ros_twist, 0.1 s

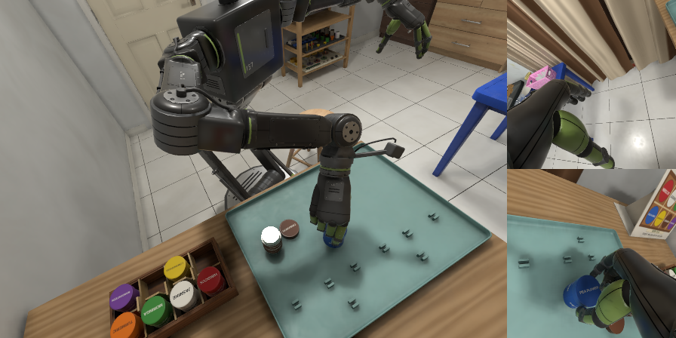R 523 -298 65, -1 1 -100, 40 -92 -1, 33, tips 15 14 124, 15 80 126, 6 43 74, -10 40 66, -22 39 60. L 437 281 209, 0 0 -100, -100 0 0, 96, tips 15 12 123, 21 -106 124, 4 -106 125, -13 -107 122, -28 -104 102. Base. Camera 607 -566 570, -52 45 -73, 77 62 -17

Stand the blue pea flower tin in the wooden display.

right_twist: {linear: {x: 0.000, y: 0.000, z: 0.000}, angular: {x: 0.00, y: 0.00, z: 0.00}}
right_gripper: {position: 0.016}
right_thumb: {thumb_x: 0.000, thumb_y: 0.000, thumb_z: 0.000}
right_index: {index_x: 0.000, index_y: 0.009, index_z: 0.000}
right_middle: {middle_x: 0.000, middle_y: 0.000, middle_z: 0.000}
right_ring: {ring_x: 0.000, ring_y: 0.000, ring_z: 0.000}
right_little: {little_x: 0.000, little_y: 0.000, little_z: 0.000}
left_twist: {linear: {x: 0.000, y: 0.000, z: 0.000}, angular: {x: 0.00, y: 0.00, z: 0.00}}
left_gripper: {position: 0.096}
left_thumb: {thumb_x: 0.000, thumb_y: 0.000, thumb_z: 0.000}
left_index: {index_x: 0.000, index_y: 0.000, index_z: 0.000}
left_middle: {middle_x: 0.000, middle_y: 0.000, middle_z: 0.000}
left_ring: {ring_x: 0.000, ring_y: 0.000, ring_z: 0.000}
left_little: {little_x: 0.000, little_y: 0.000, little_z: 0.000}
cmd_vel: {linear: {x: 0.000, y: 0.000}, angular: {z: 0.00}}
